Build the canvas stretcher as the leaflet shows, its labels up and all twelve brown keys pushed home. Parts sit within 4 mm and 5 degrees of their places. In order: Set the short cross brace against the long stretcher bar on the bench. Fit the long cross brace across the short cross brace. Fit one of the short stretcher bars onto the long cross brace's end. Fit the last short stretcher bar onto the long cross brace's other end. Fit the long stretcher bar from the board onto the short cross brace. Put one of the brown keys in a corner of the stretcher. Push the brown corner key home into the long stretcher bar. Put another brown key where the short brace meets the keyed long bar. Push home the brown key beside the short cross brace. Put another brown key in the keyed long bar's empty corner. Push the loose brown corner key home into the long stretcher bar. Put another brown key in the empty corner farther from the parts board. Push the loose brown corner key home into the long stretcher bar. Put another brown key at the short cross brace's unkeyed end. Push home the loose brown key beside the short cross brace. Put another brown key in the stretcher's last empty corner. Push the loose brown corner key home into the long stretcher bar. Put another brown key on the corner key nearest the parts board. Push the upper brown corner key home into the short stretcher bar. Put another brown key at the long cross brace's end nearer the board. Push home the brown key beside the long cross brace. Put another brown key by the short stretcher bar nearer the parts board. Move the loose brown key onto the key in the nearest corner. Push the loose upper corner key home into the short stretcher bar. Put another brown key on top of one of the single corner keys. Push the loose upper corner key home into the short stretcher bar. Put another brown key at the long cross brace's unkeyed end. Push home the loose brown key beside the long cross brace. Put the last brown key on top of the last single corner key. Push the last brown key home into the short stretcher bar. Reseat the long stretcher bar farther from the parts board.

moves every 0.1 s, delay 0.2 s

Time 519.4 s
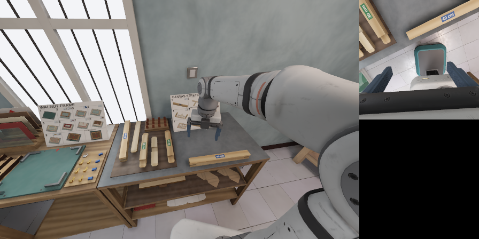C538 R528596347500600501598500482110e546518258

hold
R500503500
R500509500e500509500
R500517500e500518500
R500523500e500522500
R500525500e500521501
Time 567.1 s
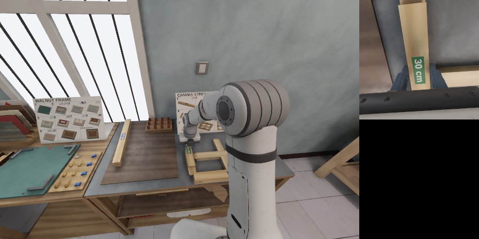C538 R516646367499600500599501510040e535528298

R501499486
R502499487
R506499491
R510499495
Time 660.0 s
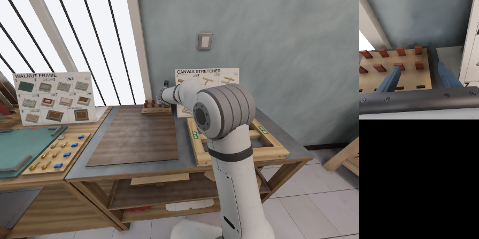C538 R480595429492557581599500510075e524532302

R499505507500500501460
R499507509500500501460
R499506509
R499505509501500500500
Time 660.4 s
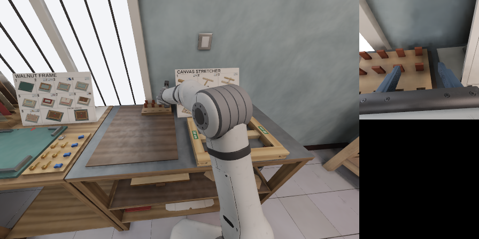C538 R480597431491557581599501510075e524533304

R499505508501500501500
R500504505500500501461
hold
hold
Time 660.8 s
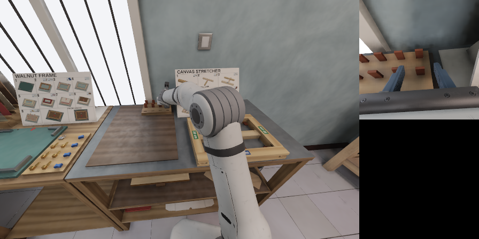C538 R479599434490557582599502510045e523535307

hold
hold
hold
hold
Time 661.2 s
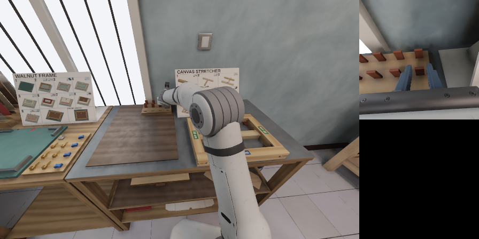C538 R479599434491557582599502510028e523535307

hold
hold
hold
hold
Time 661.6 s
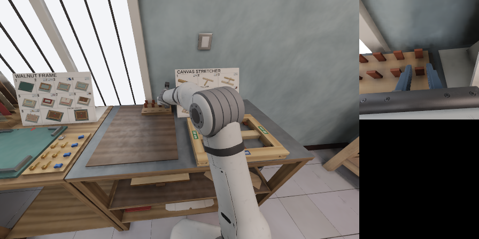C538 R479599434491557582599502510028e523535307

R500499500500500500497
hold
hold
R500500499500500500497
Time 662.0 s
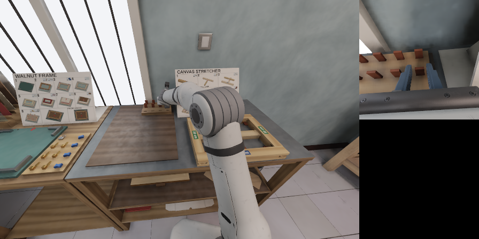C538 R479599434491557582599502510025e523535307

hold
R500500500500500500497
hold
R500500500500500500497
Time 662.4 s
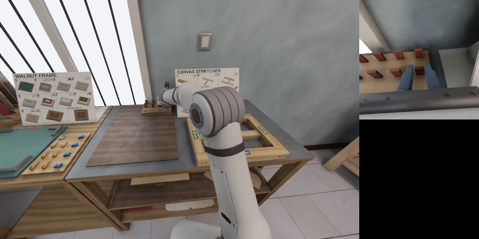C538 R479599434491557582599502510020e523535307

hold
hold
R500497500
R500490500
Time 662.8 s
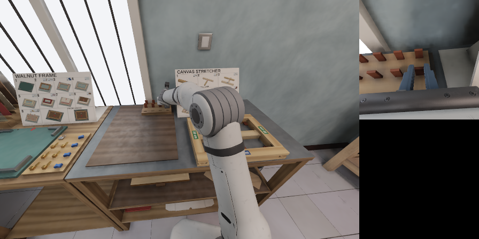C538 R479599434491557582599502510018e523535307

R500482500
R500475500
R500474498499499500500
R498480489496493499500
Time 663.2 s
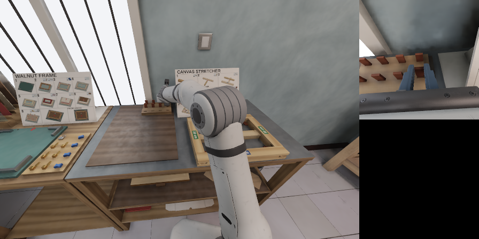C538 R479590434490557582599502511018e524534306

R496488480493487498500
R494495472491483498500
R493502467489480497500
R492505460487475495500
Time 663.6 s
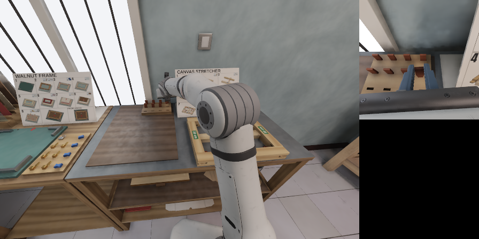C538 R478586426479564574596501526018e527530300

R491506452485470493500
R491505448485468491500
R492505447486467489500
R497505449487467487500
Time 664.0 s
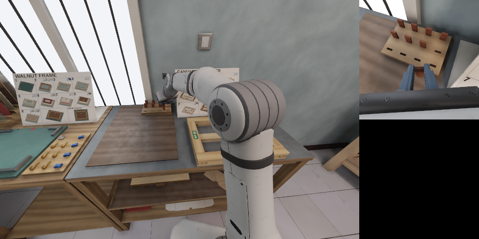C538 R475589407462580547578500563018e531527295

R503506453488468485500
R516506462490468483500
R529505471492468483500
R541504481494468482500
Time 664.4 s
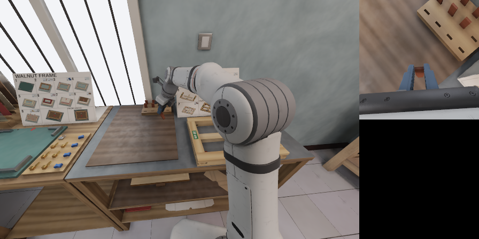C538 R477591387467593515540500592018e532526294

R548504487496468481500
R552503491499468481500
R553502493501468481500
R553502494504468481500
